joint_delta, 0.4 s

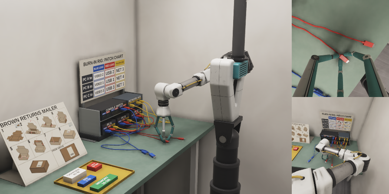R joints 65 56 -91 125 67 -81 -106, 435 -207 12, -4 0 -100, -100 6 4, 16, tips 0 -10 199, 17 10 200, -12 7 200. Torso joints 418. Base. Camera -510 1583 781, 50 -83 -25, -86 -51 0

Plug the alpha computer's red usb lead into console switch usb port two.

R500500500499500500499484t500502500i483491497m515493498 B500500500
